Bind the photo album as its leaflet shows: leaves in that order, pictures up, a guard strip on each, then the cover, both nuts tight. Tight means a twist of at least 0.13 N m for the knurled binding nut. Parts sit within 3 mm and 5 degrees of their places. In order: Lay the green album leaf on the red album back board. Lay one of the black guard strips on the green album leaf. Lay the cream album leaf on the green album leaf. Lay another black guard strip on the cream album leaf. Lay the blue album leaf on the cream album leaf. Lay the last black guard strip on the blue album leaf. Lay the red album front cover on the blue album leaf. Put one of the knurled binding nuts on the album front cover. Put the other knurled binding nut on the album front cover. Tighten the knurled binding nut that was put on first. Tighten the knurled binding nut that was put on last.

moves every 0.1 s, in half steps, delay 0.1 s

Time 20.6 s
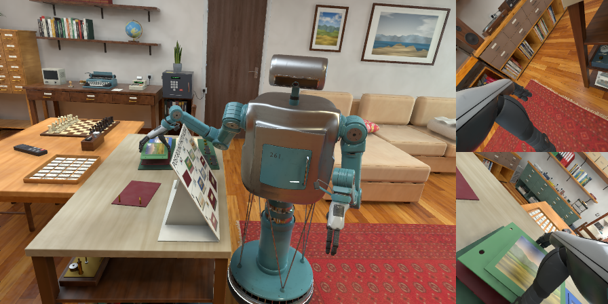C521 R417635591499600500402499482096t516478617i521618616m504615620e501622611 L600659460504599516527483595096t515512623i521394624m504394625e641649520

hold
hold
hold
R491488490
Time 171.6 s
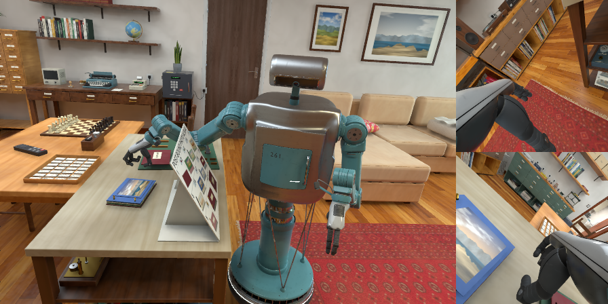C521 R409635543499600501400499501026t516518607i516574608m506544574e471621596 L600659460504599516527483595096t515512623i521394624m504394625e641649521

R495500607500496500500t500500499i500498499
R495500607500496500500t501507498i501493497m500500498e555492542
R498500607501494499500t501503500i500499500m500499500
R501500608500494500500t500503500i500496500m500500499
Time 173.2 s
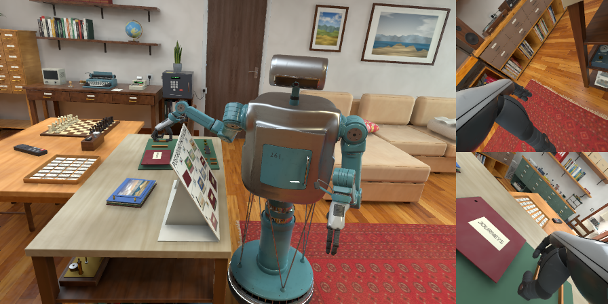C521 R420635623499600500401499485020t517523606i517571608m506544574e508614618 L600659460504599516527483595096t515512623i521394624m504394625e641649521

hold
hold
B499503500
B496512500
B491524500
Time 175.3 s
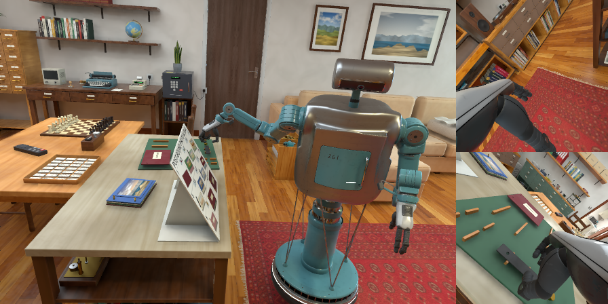C521 R483635629500600500401500485020t517523606i517571608m506544574e571614624 L662659465504599516527483595096t515512623i521394624m504394625e703649525

hold
R496514496
R492526491500502500500
R489536491
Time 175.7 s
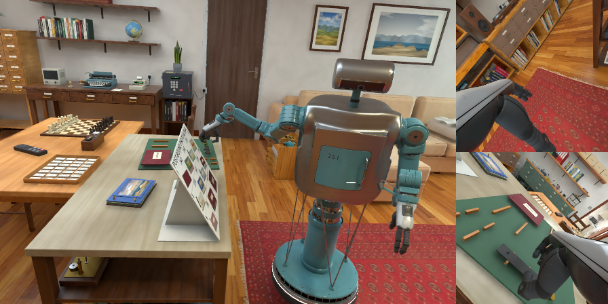C521 R482636629500600500401500485020t517523606i517571608m506544574e571615623 L662659465504599516527483595096t515512623i521394624m504394625e704649525

R489540491500502500500
R495536494
R497528497
R500516500
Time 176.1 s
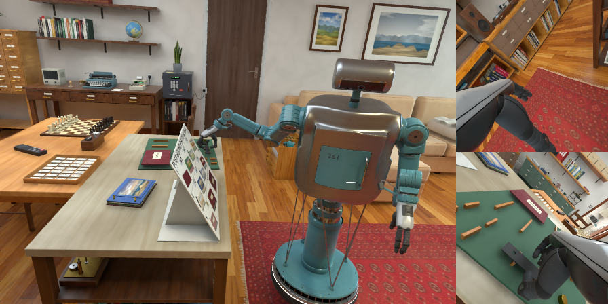C521 R481643627500600500401500486020t517523606i517571608m506544574e571617621 L662659465504599516527483595096t515512623i521394624m504394625e704649525

hold
hold
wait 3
R497500500
hold
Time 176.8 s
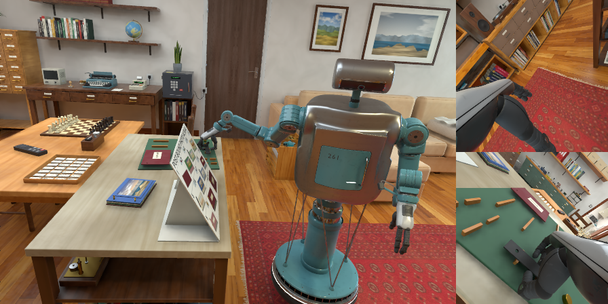C521 R481645627500600500401500487020t517523606i517571608m506544574e571618621 L662659465504599516527483595096t515512623i521394624m504394625e704649525

hold
hold
Rt501505500i501495500
hold
Ri500495500
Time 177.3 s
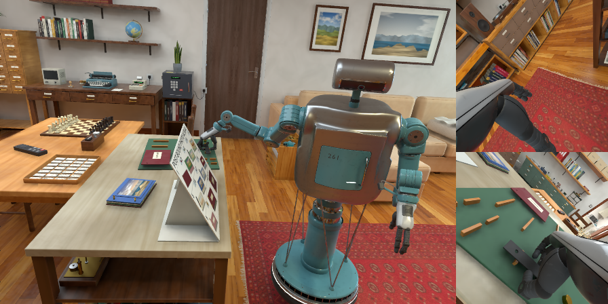C521 R480645627500600500401500487014t517526607i518567608m506544574e571618621 L662659465504599516527483595096t515512623i521394624m504394625e704649525

Rt500502500i500495500
Ri500495500
Rt500502500i500497500
Rt500500499i500499499m500500499
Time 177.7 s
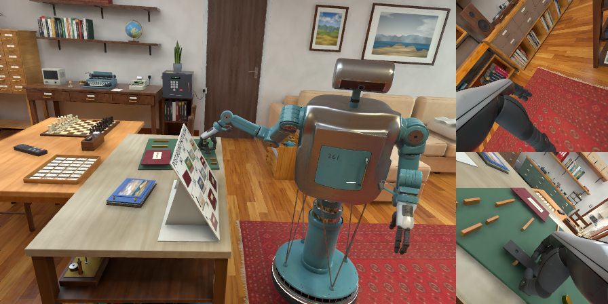C521 R480645627500600500401500487011t517527607i518563608m506544574e571618621 L662659465504599516527483595096t515512623i521394624m504394625e704649525

R500500500t500502498i500497498m500500497
hold
Rt501503499i501496499m500500497
Rm500500497
Rm500500497
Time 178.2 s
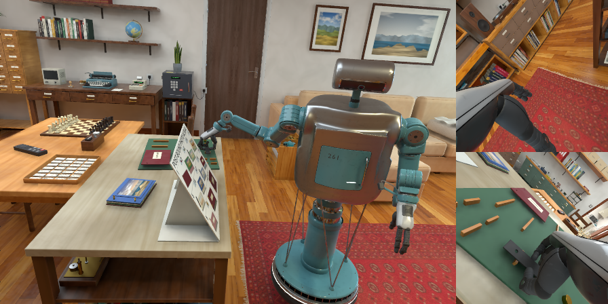C521 R480645627500600500401500487010t518529606i518563608m506544571e571618621 L662659465504599516527483595096t515512623i521394624m504394625e704649525

R500500500m500500497
R500498500t499502499m500500497
R500494500
R500488500m500500497
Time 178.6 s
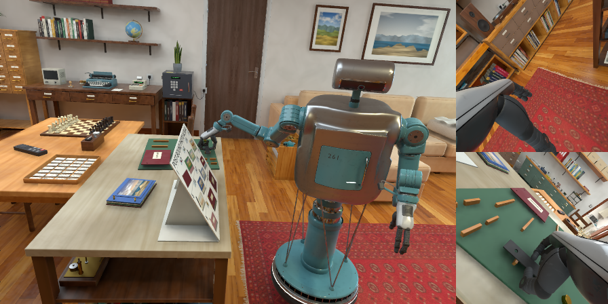C521 R480645627500600500401500487009t518529606i518563608m506544567e571618621 L662659465504599516527483595096t515512623i521394624m504394625e704649525

R500480500
R500476500
R500470500
R500468500
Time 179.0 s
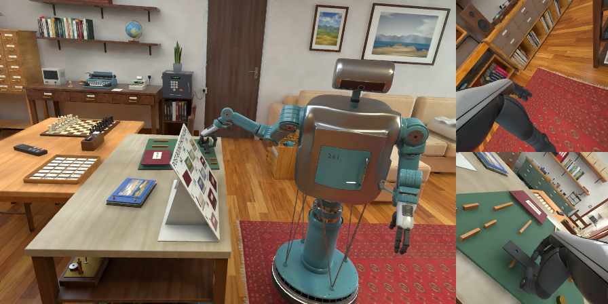C521 R480640627500600500401500486009t518529607i518563608m506544564e571616622 L662659465504599516527483595096t515512623i521394624m504394625e704649525

R500470500
R500476500
hold
hold
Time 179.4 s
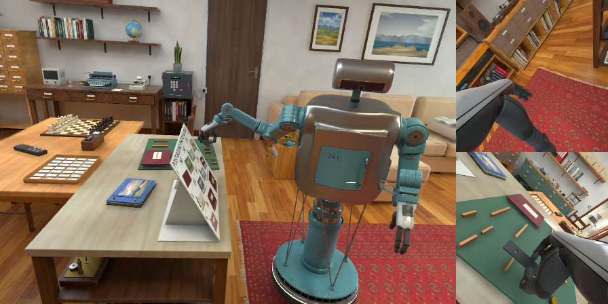C521 R480635627500600500401500486009t518529607i518563608m506544564e570613624 L662659465504599516527483595096t515512623i521394624m504394625e704649525

R500500500
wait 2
B501497500
B504488500
B509476500
B513465500
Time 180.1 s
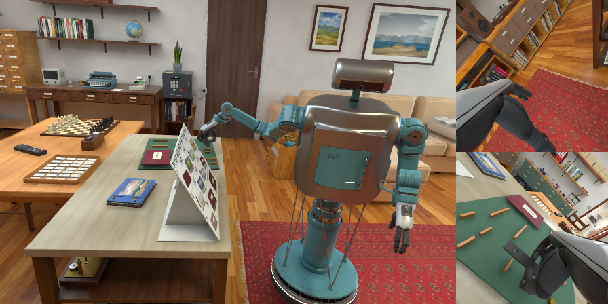C521 R479634627499600500401499487009t518529607i518563608m506544564e567613624 L660659465504599516527483595096t515512623i521394624m504394625e701649525

B516455499
B519448499
B521444500
B521442500
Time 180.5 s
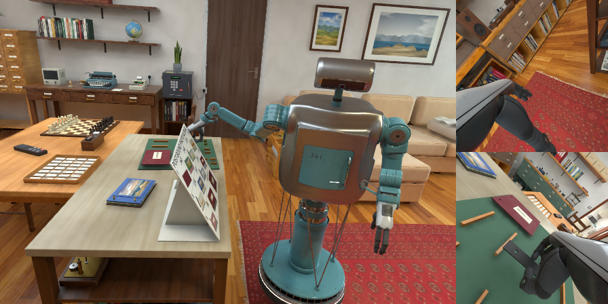C521 R459634626499600500401499487009t518529607i518563608m507544564e547613622 L640659464504599516527483595096t515512623i521394624m504394625e681649524

B521443500
B520447499
B517453499
B513462500
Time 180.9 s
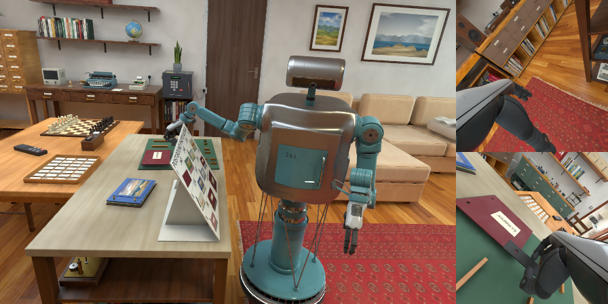C521 R431635624500600500401500487009t518529607i518563608m507544564e521613620 L612659461505599516527483595096t515512623i521394624m504394625e655649521

R501498501 B510473500
B506485500
hold
R503498500500500500500
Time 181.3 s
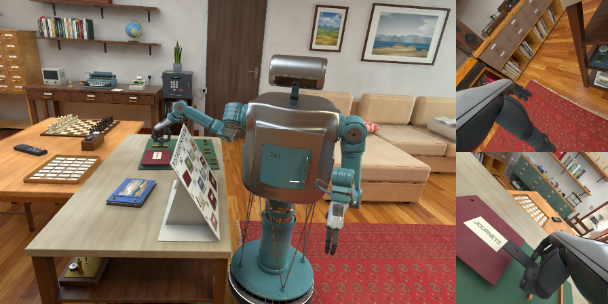C521 R417635623500600500401500487009t518529607i518563608m506544564e507613619 L598659460505599516527483595096t515512623i521394624m504394625e641649520

hold
hold
hold
hold
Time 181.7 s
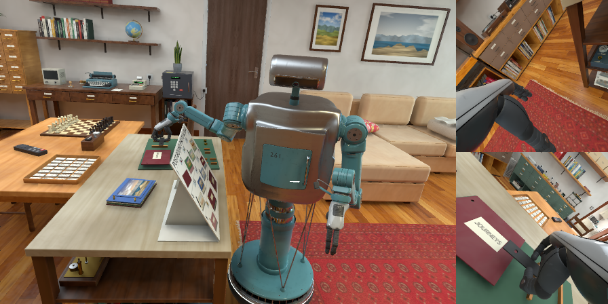C521 R418635623500600500401500487009t518529607i518563608m506544564e507613620 L599659460504599516527483595096t515512623i521394624m504394625e641649520

R498500483500494500500
R493502463500488500500
R489502437500482500500
R485502416500476500500
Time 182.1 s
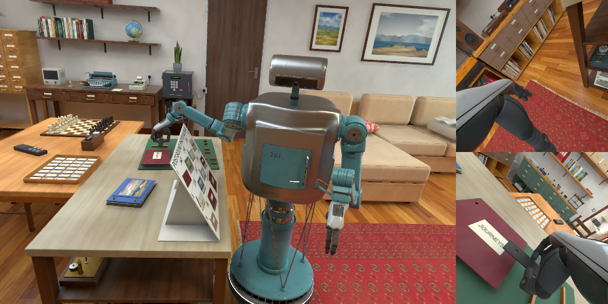C521 R417635619500600500402500483009t518529607i518563608m506544564e506613619 L599659460504599516527483595096t515512623i521394624m504394625e641649520

R483504402499470499500
R483504399499468499500
R482504397500468500500
R482504397500468500500
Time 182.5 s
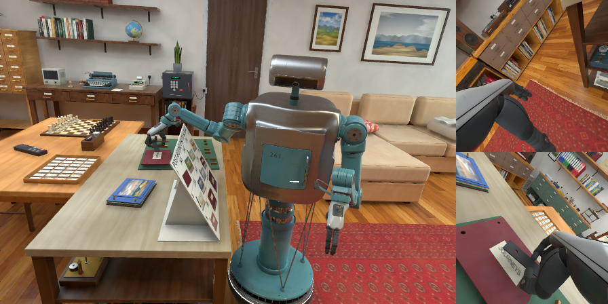C521 R414635600500600500407500463009t518529607i518563608m507544564e501615618 L599659460504599516527483595096t515512623i521394624m504394625e641649520

R484504396497468500500
R482504394497468500500
R481502396500470500500
R482502397500470500500
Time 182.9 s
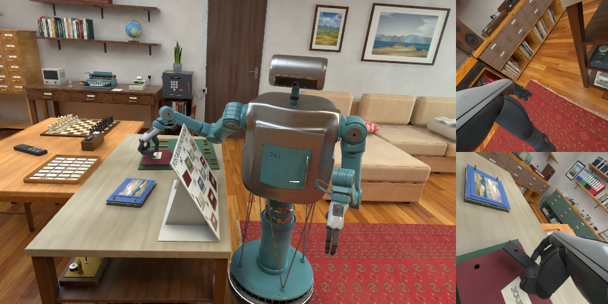C521 R411636578500600500418500443009t518529607i518563608m506544564e491616614 L599659460504599516527483595096t515512623i521394624m504394625e641649520

R484504396497468500500
R484504396497468500500t501501499i500495498m500501500
R482504397500468500500
R482502397500468500500
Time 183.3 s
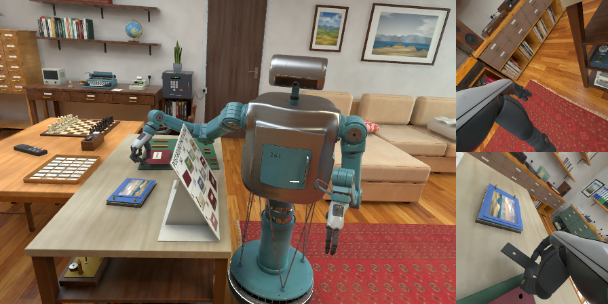C521 R407637556501600500433500426009t518529607i518563608m506544564e478615609 L599659460504599516527483595096t515512623i521394624m504394625e641649520

R482502397500468500500
R482504397499470501500
R484504396497470500500
R484504396497468500500
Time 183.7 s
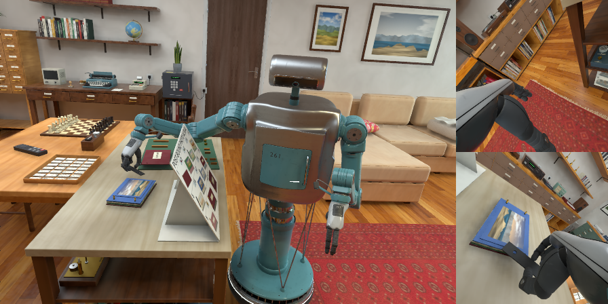C521 R403638534501600500452501412010t519529607i518562608m506545564e464611600 L599659460504599516527483595096t515512623i521394624m504394625e641649520

R481502396499468501500
R482502397499468501500
R485502400499470499500
R486504407499472499500
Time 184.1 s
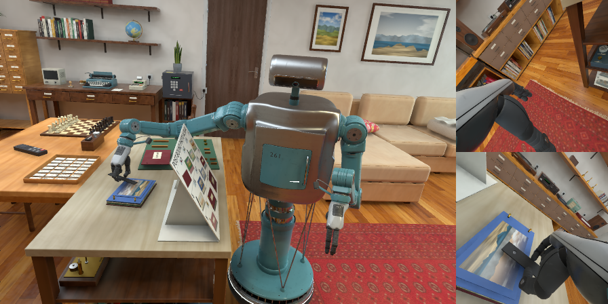C521 R400638512501600500474501403010t519529607i518562608m506545564e451604587 L599659460505599516527483595096t515512623i521394624m504394625e641649520

R488502430499480501500
R491500454499488501500
R495500477499494501500
hold
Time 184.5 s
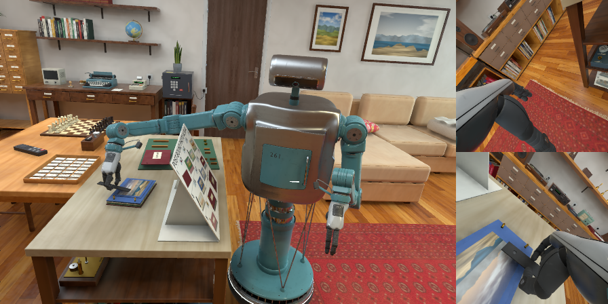C521 R397639497501600501489501401010t519529607i518562608m506545564e443594575 L599659460505599516527483595096t515512623i521394624m504394625e641649520

hold
hold
hold
hold
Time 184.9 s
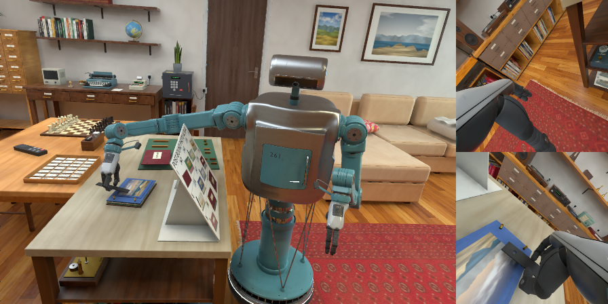C521 R397639496501600500490500401010t519529607i518562608m506545564e442594574 L599659460504599516527483595096t515512623i521394624m504394625e641649520

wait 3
R501502499
hold
R501500499500498500500
hold
Rt499502498
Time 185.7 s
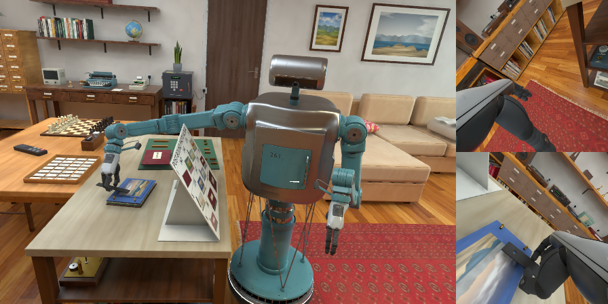C521 R397639496501600500490500400010t519529607i518562608m506545564e442594574 L599659460504599516527483595096t515512623i521394624m504394625e641649520

hold
R507500496499500499500
R520500487499500496500
R536502478499498493500
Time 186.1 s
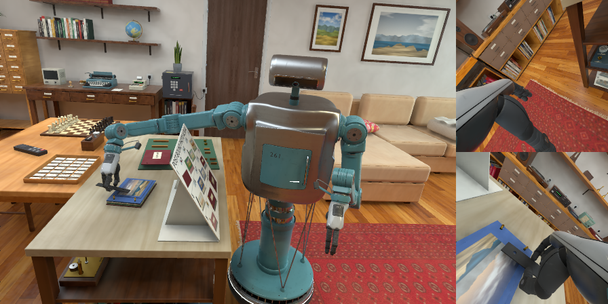C521 R399639495502600500491500400010t518529607i518562608m506545564e442594574 L599659460504599516527483595096t515512623i521394624m504394625e641649520

R545502470499496490500
R548502467499496490500
R547502468499498490500
R537504475500498492500e496490493
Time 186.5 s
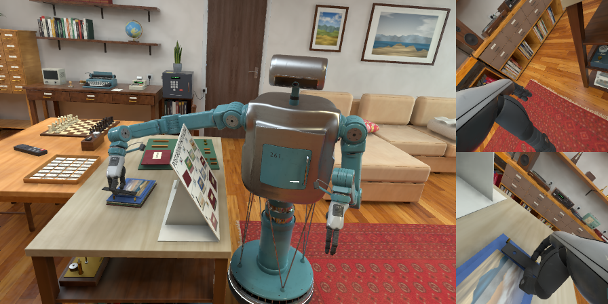C521 R407639490507600500493500400010t518529607i518562608m506545564e442594573 L599659460504599516527483595096t515512623i521394624m504394625e641649520

R519506480e495486491
R508506488e496492493
R503506494499500499500e499502496
R500502497
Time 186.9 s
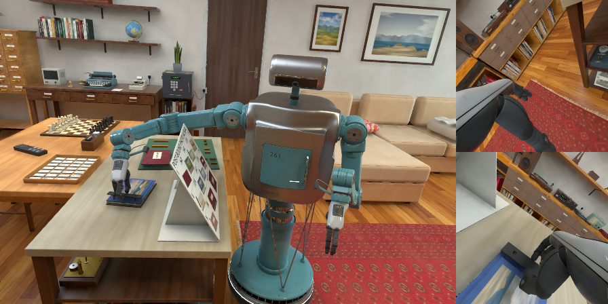C521 R412641485511599500494501400010t518529607i518562608m506545564e441592572 L599659460504599516527483595096t515512623i521394624m504394625e641649520

hold
hold
hold
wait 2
R500502497
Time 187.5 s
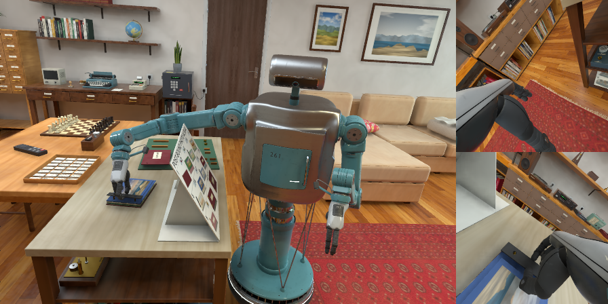C521 R412641485511599499494500400010t518529607i518562608m506545564e441592571 L599659460504599516527483595096t515512623i521394624m504394625e641649520

R500504494
R500504494500498500500
R499504496
R499506496
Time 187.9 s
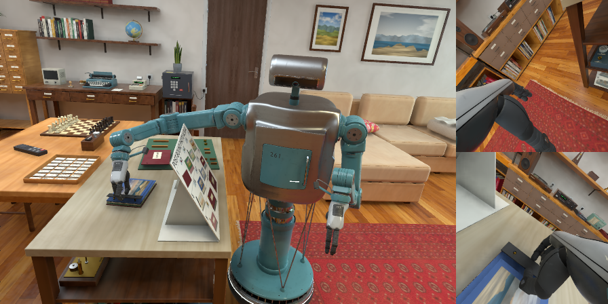C521 R412641484511599499494500400010t518529607i518562608m506545564e441592571 L599659461504599516527483595096t515512623i521394624m504394625e641649520

R500508497
R500506500
R500504503
R501504501
